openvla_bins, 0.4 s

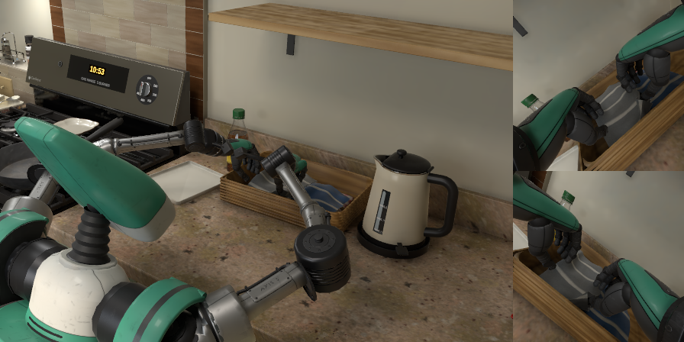R 70 34 1463, -1 68 74, 34 -69 64, 20, tips 15 29 124, 21 64 125, 4 64 125, -12 64 122, -28 66 109. L -16 6 1513, 30 77 55, -69 58 -44, 20, tips 15 -30 125, 21 -64 125, 4 -64 125, -12 -64 122, -27 -67 109. Base. Camera 1638, 4 -91 -42

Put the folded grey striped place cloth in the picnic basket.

127 125 125 128 128 128 87 128 123 128 128 132 128 128 132 128 128 132 128 128 132 128 127 125 125 128 128 128 87 128 132 128 128 123 128 128 124 128 128 124 128 128 124 128 128 128 128
